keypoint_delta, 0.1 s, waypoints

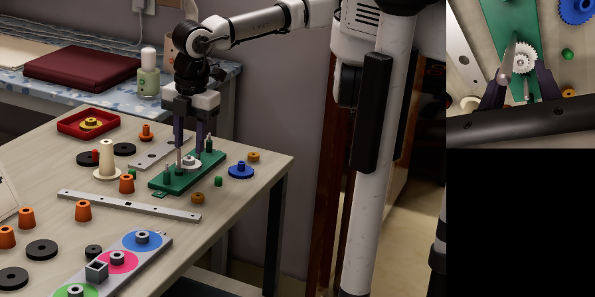R -44 648 1390, -1 100 0, 89 1 -46, 39. Base. Camera 716, 2 43 90, 100 -4 0

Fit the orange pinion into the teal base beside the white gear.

R500444501501501500501500500 B501500500
